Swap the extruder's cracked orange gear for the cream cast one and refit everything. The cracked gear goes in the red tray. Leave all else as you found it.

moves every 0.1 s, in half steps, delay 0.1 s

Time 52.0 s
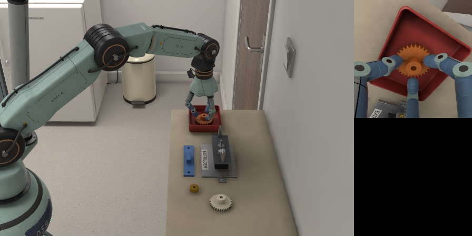C533 R522705584502600501600498500038t500473646i523513647m477513647e452621535

R500444452523500460500
R502446432521500456500
R503446406515500463500
R506452388505500474500
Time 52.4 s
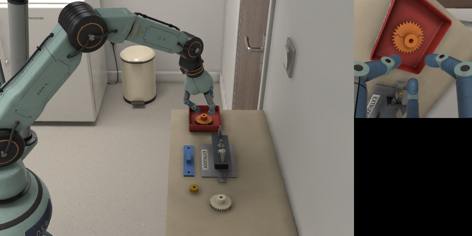C533 R523694574529594516596471498040t500472646i524514647m476514647e439600520

R509462380498502486500
R509470378493502495500
R510480382488502499500
R511486378488504501500
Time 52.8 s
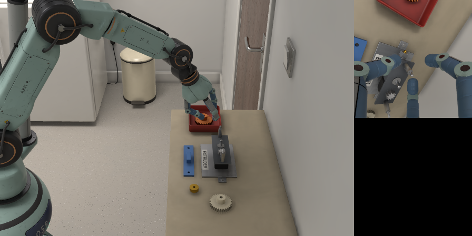C533 R525685549541590516591459497040t500472646i524514647m476514647e429590506

R511496376488504501500
R511506378488502499500
R510516382488502499500
R511526380490504501500
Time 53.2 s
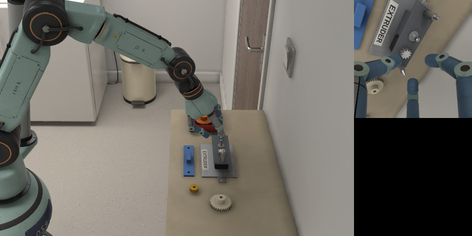C533 R527684522542590508591458499040t500472646i524514647m476514647e426587499

R512536383489504509500
R512544383490502519500
R512546401492502533500
R509546423496502546500
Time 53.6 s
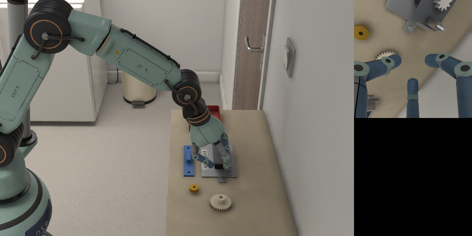C533 R529691495536593501593464500040t500472646i524514647m476514647e432590493

R509542447498500548500
R508534469501500542500
R504520486501500524500
hold
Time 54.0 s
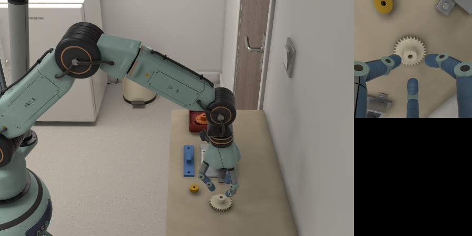C533 R530700483503600500600497500040t500472646i524514647m476514647e449604489

hold
hold
hold
R500510502i499500500
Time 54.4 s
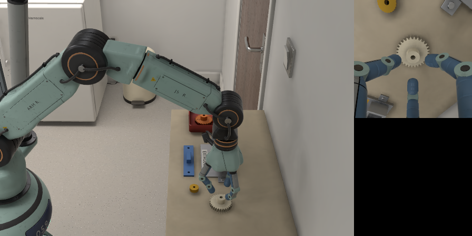C533 R530701482500600500600500500040t500472646i524514647m476514647e450606488

R498518504i499499500m501500500
R497526506t500504499i494497498m506497498
R497530506t500502500i498499500m502499500
R498526502t500503499i495497498m505497498
